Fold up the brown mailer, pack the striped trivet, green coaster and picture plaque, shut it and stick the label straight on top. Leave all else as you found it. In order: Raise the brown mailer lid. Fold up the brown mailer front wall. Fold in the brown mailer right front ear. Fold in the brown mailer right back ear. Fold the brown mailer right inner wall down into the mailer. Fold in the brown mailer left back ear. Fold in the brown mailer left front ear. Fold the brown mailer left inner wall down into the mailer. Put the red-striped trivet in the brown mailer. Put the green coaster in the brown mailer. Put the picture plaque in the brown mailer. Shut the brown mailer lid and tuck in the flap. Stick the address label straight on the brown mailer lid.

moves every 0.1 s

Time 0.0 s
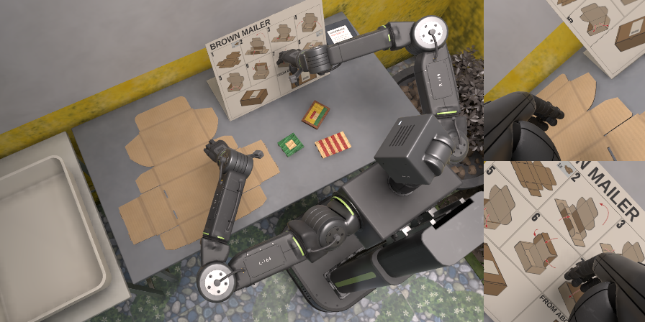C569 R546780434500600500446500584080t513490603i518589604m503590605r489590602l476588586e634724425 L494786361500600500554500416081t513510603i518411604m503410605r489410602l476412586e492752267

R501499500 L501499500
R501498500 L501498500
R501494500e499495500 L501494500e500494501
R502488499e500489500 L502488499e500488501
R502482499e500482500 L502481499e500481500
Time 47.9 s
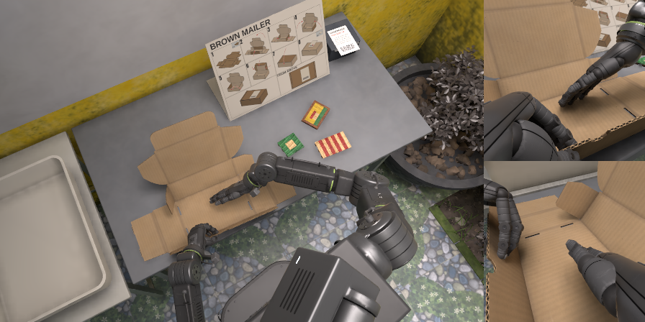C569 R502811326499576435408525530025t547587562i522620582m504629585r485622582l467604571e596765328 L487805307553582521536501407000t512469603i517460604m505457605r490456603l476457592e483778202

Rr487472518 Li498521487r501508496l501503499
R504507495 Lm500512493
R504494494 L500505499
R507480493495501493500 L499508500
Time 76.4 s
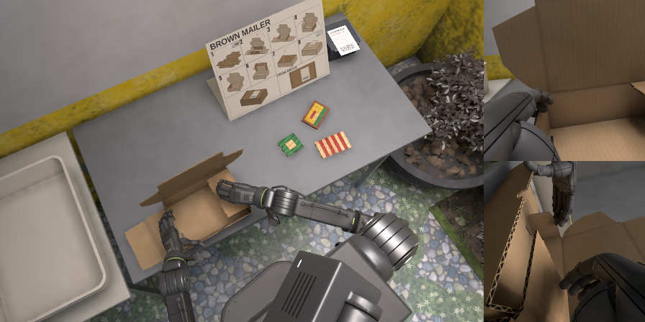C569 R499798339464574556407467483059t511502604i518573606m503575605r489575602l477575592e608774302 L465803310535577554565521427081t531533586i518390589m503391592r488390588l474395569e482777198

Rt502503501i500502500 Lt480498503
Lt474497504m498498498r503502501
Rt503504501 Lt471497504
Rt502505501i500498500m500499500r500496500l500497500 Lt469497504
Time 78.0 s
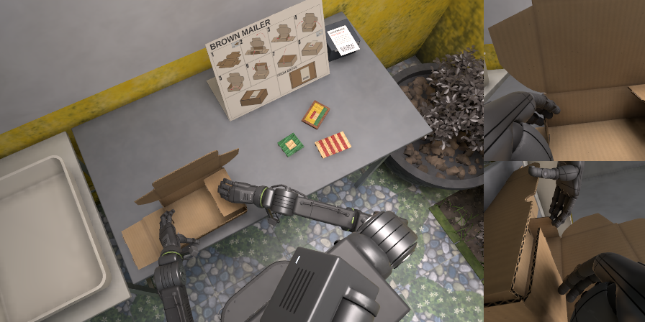C569 R499798340464575556407467483039t512513605i517565606m503565605r489560603l477562592e608774302 L464802312540579547567510427081t515526594i517404599m504401599r489401598l476407582e481778202

Rm500501500 Lt498496502r501504502l500501501
Rt501500499i500499499 Li500502501m499501501r501504502l500501501
Rt501500500 Lt499496502i500503501m499502501r501505503l500503502
Rt501499500i501502500m500502500r500504500l500504501 L498504500502500501500t499497502i500503502m499502502r501505503
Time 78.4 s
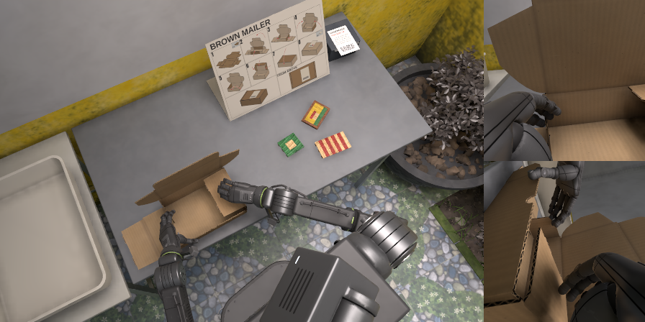C569 R499798340464575556407467483041t512512604i517565605m503565605r489560603l477561592e608774302 L463802312540579548567510427081t514521597i517407601m505403600r489404599l476409583e481778202

R500500499t501495500i501506500m500507500r500510500l500510501 L497507500504500502500t499497502r501505502l500502502
R498500499t500492500i501509500m500509500r500513500l500514499 L496508500504500502500t499497502i500502502m499502502r501505502l500502501
R495500499t500493500i500508500r500511500 L496506501503500502500t499497501i500503501m498502501r501505501l500502502
R493500500500501500500i500506500m500504500 L496505502502500501500t499498501i500502502m498502502r501505501l500502502
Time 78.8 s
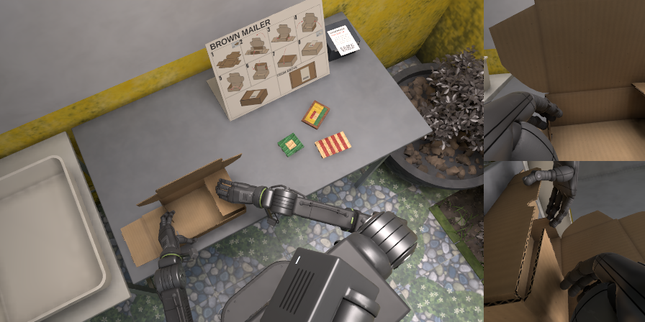C569 R498798339464575556407467483056t512505605i517574605m503574605r489573603l476575591e607774302 L462803312538577551567515427081t514517599i517409603m506406602r489408601l476412585e481777201

R493500500i500504500 L496505503502500501500m498502501r500505501l500502502
R495500500 Lt499500500i500502501m498501501r500505501
R497500500 Lm497502501r501505501l501502501
hold
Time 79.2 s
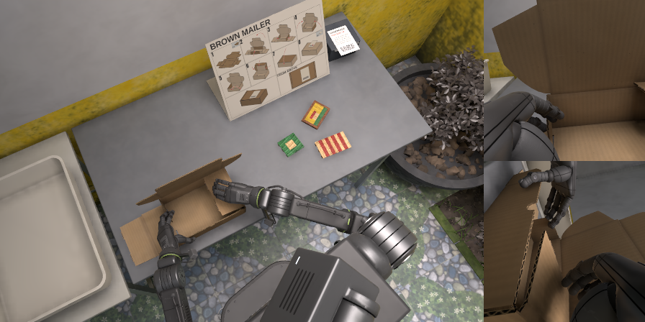C569 R496798339464575556407467484061t512503605i517577605m503575605r489575603l476576591e605775301 L461804313536577553567518428081t513517599i517412604m506408603r488411602l476415587e481777201

Ri501499501
hold
Rt500501500 Li500499500m497500501
Rt500502500i500501500r500499500l500499501
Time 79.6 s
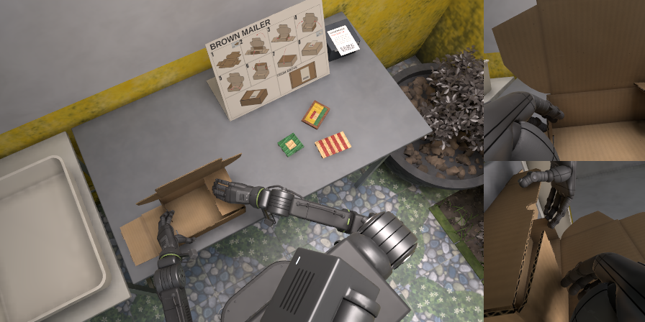C569 R496798339464575556407467484061t512503604i518577606m503575605r489575603l476576591e605775301 L461804313536577553567518428081t513518599i517411604m506408604r488411602l477415587e481777201

Rt500508500i500497500m500498500r500496500l500496501 Lt500500501
Rt501515500i500494500m500496500
R500501500t501517499i500492500m500496500
R500501500t501511500i500496500m500498500
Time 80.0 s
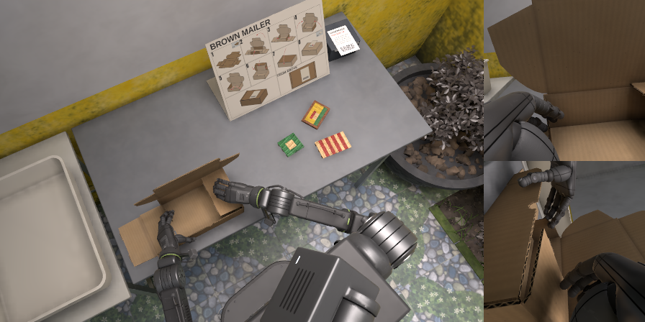C569 R496798340464575556407467484047t512512605i517572606m503572605r489572603l477572592e605775301 L461804313536577553567518428081t513518600i517411604m506407604r488411602l477415587e481777201

R500501500t501507500i500495500m500496500r500495500l500496500
Rt501504500m500496500r500494500l500495500
Rt501502500i500497500
Rt501501500m500499500
Rt501500500i500499500l500499500
Rt501499500i501500500m500501500l500501500
Rt500496500i500502500m500504500r500505500l501503500
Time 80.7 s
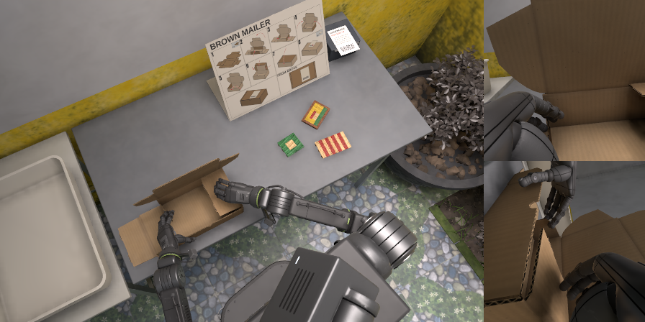C569 R496798340464575556407467484046t512511605i517571606m503568605r489566603l476567592e605775301 L461804313536577553567518428081t513518600i517411604m506407604r488411602l477415587e481777201

Rt500493500i500505500m500507500r500510500l500508499
Rt500492500m500507500r500510499l500509499
Ri501504500m500505500
hold
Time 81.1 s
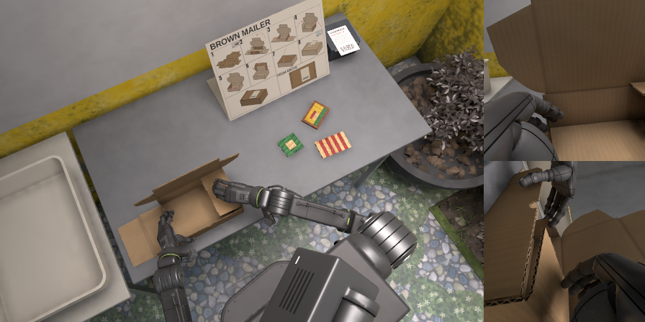C569 R496798340464575556407467484058t512504605i517575606m503575605r489575602l476577591e605775301 L461804313536577553567518428081t513518600i517411604m506407604r488411602l477415587e481777201

R499500500i501502499r500501500l500501500
R497500500500501500500
R495500501500502500500
R494499501
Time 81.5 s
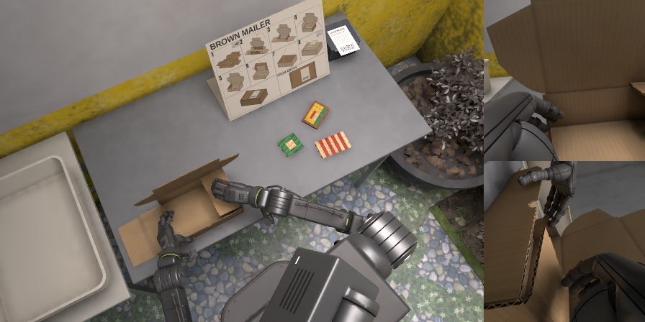C569 R495798340465575556407467485062t512502605i518578605m503576605r489577602l477578591e604776301 L461804313536577553567518428081t513518600i517411604m506407604r488411602l477415587e481777201

R495499500
R497500500500501500500i500499501
hold
hold
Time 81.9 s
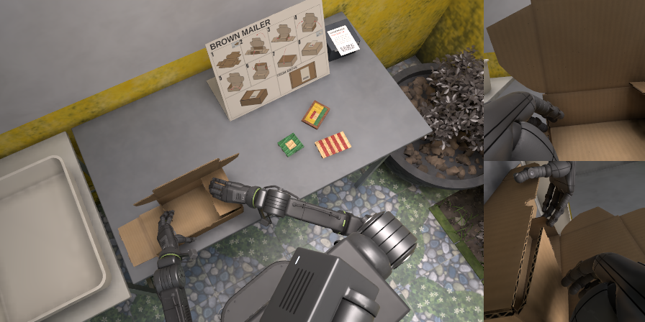C569 R494798340465575557407467486062t512502605i518578605m503576605r489577602l477578591e602776300 L461804313536577553567518428081t513518600i517411604m506407604r488411602l477415587e481777201

hold
R501508500505500494500t501508500i500495500m500497500r500494500l500495501
R502515501509500489500t502524498i500487500m500493499
R502517501509498485500t503539492i500478499m500489499l500497500
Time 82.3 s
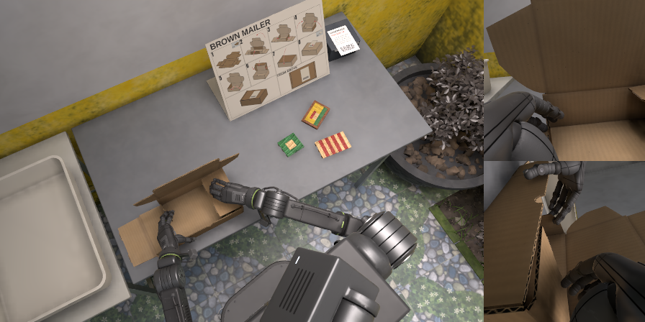C569 R494801341470574561405473485053t512508605i517574605m503573605r489572602l477572593e601777299 L461804313536577553567518428081t513518600i517411604m506407604r488411602l477415587e481777201

R502516501506496484500t504542488i500477498m500489499
R501514502504495485500t505532488i500478495m500490499
R501513502503494486500t506526486i499472490m500482496r500494500l500497499 Lt500498501i500502501m498503501r501504500l500502501
R501511502503493489500t506520490i499471489m501483496r500488500l499491499
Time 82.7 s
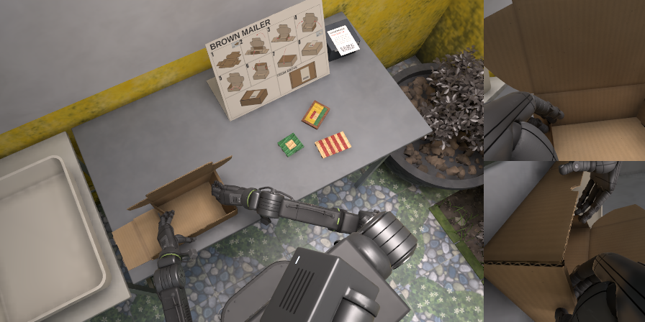C569 R495805341479574564403492478012t510536599i517560605m503561604r489570602l477570593e599776304 L461805313537577552567518428081t513518600i517411604m505407604r489414602l477416588e481777201

R502512503502493491500r500484500l499486499 Lt500498500
R504513504501492494500t507524486i500477492m501486497 Lt500501500i500495498m499494496r501488496l499493496
R505514505499492496500t507525485 Lt500499500i500499499m499500499r501498499l500499499
R506514507499492497500r501493498 Lt500504497i500488493m499491494r501485494l500487490
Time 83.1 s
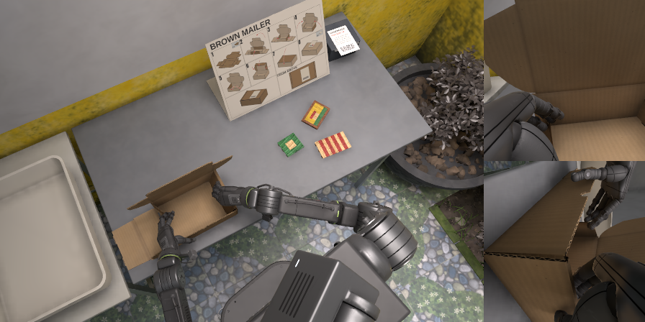C569 R495805341477573564405498468011t509535600i514558604m502558604r489557602l476556592e599774310 L461805312537577553567517428081t513517600i517412604m504407603r489410600l476413586e481777201

R506514508499492497500 Lt500503498i500494497m499499500r501495499l500494496
R506513508499493497500 Lt500504498i501488493m499493496r501489496l500491493
R506513508499495497500 Lt500503498i501490494m499493496r501491496l500495496
Li501491494r501492495
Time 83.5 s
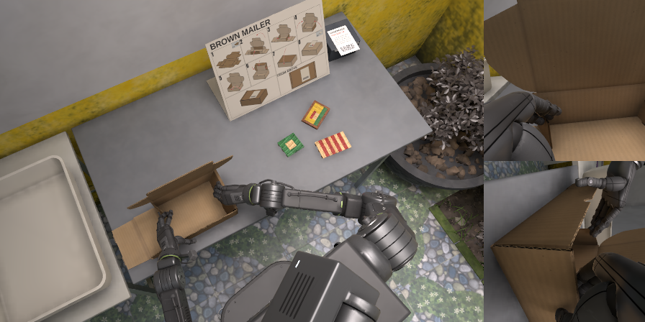C569 R495805342471573562409498460010t510536599i513560605m502559605r489556602l476556592e602770316 L461805312537577553567517428081t513521598i518403601m504401599r489399596l476403579e481777201

Li500494496m499495497r501495496
Li500496497m499497498
R500501502500500500500 Li500497497r501499499
Li500497497r501501500
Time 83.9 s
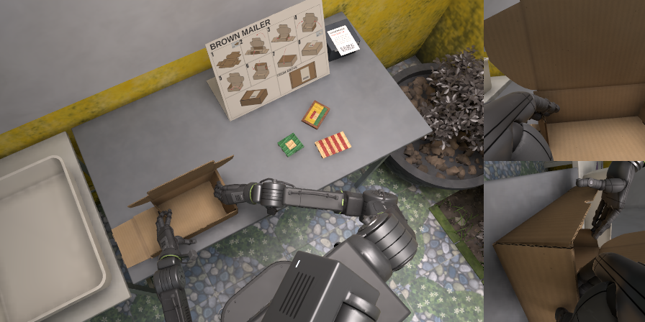C569 R496805342470573561409497458010t510536600i513560605m502559605r489556602l476556592e602770317 L461805312537577553567517428081t513522597i518400599m504396597r489394593l476401577e481777201

Li500497497m499500500r501502501
Li500497497m500502501r501503502
Li500497497m500503502
R501505501499501499500 Li500497497r501503502
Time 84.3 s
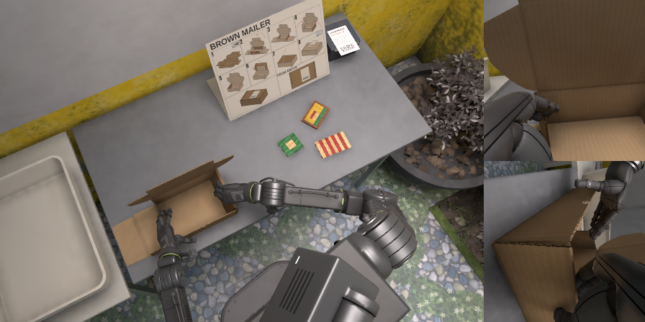C569 R495805343469573562409497458010t511536600i514559605m503557605r490555602l476556592e602770317 L461805313537577552567517428081t513523596i517400599m503398597r490397594l476401577e481777201

R503511502499503497500 Li500497497
R505516503499504495500
R505517504499501495500 Li501497497r500501501
R506516505499498496500 L500501501i501497497
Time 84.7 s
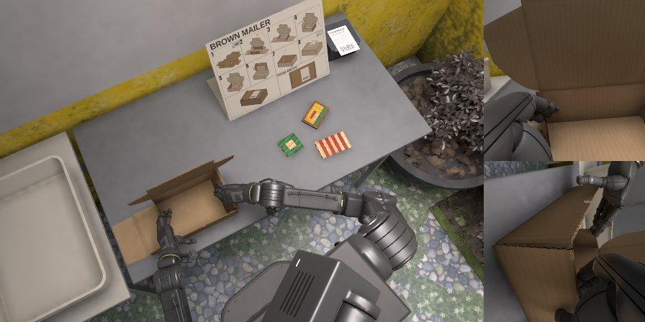C569 R496805342472573562408499460010t510535600i513559605m502558605r490555602l476556592e602770316 L461804312537577553567517428081t513522597i517400599m503399598r490398595l476401577e481777201

R506515505499497497500 Li500497497
R507515505499498497500 Li500497497
Li500497497
Li500497497
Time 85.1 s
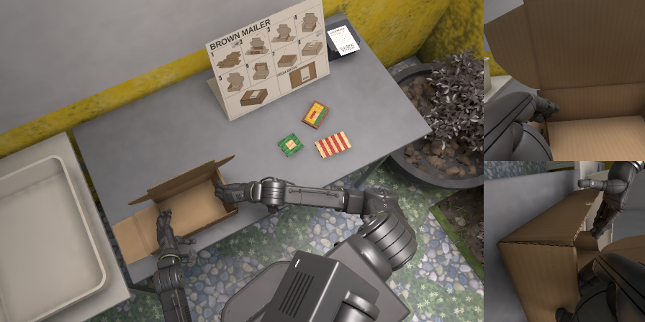C569 R496806343470573561410498457010t510536599i512560605m502558605r490555602l476556592e603769318 L461805312537577553567517428081t513522597i517400599m503399598r490399596l476401577e481777201

Li500497497r499500500
hold
hold
R505513504
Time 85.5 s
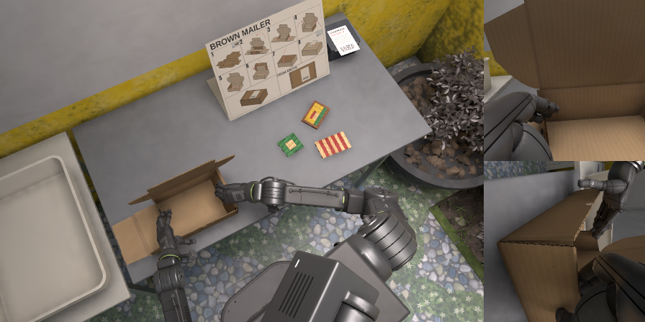C569 R496806343469573561410498457010t510536599i512560605m502559605r490555602l476556592e603769319 L461805312537577553567517428081t513522597i517400599m503399598r489398595l476401577e481777201

R505512504
Lr501500500
R505512504
hold
R505512504499500497500
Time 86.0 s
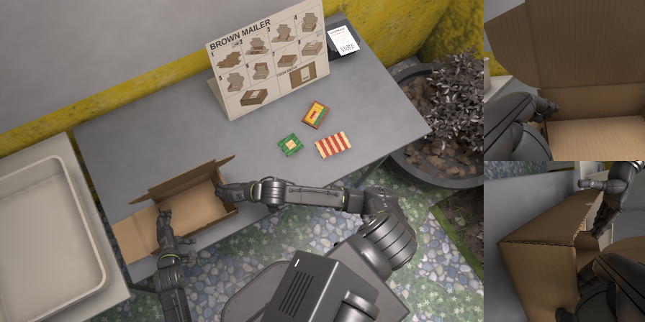C569 R496805343470573561410499457010t510536599i512560605m502558605r490555602l476556592e603769319 L461805312537577553567517428081t513522597i517400599m504399598r489398595l476401577e481777201

hold
Lr501500499
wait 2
R504510503
R503508503
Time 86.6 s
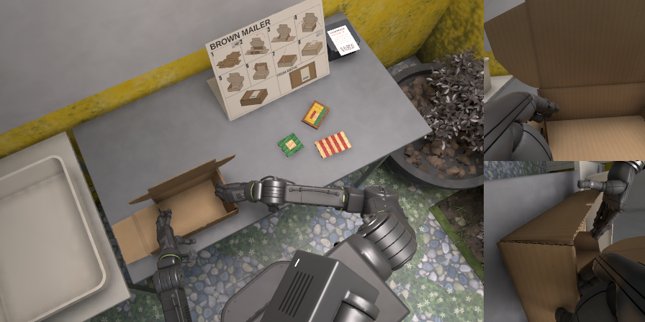C569 R496805343469574561410499456010t510536599i512560605m502558605r490555602l476556592e603769319 L461805312537577553567517428081t513522597i517400599m504399598r490398594l476401577e481777201

R502506502
R501504502 Lr500501501
hold
hold
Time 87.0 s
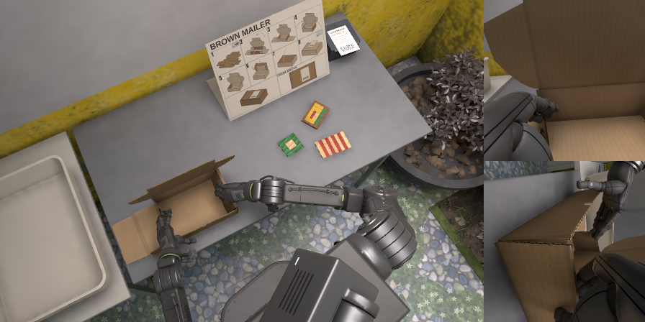C569 R496805343470574560410499457010t511536600i513559605m503558605r490554602l476556592e603769319 L461805313537577552567517428081t513522597i517400599m503399598r489399595l476401577e481777201

hold
Lr501500500
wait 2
R501500500500500500500
hold
Rt506526484i503474491m501486495l501498500
